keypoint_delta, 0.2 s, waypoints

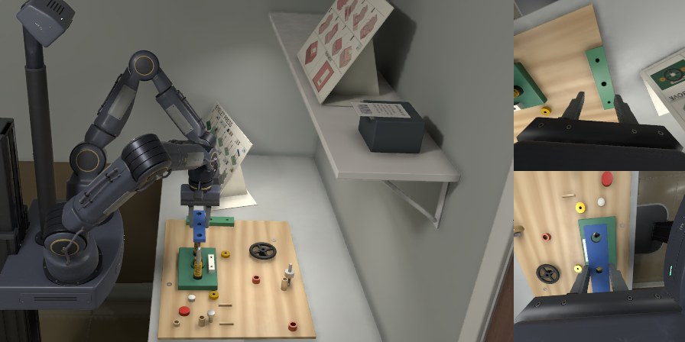R -94 1008 1561, 0 100 0, -100 0 -9, 35. L -74 1101 1824, 13 99 -4, 28 0 96, 55. Base. Camera 1190, 4 47 88, 100 -8 0

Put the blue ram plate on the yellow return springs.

R500499500491501499511501501 L509521505474501511498502506 B500500500
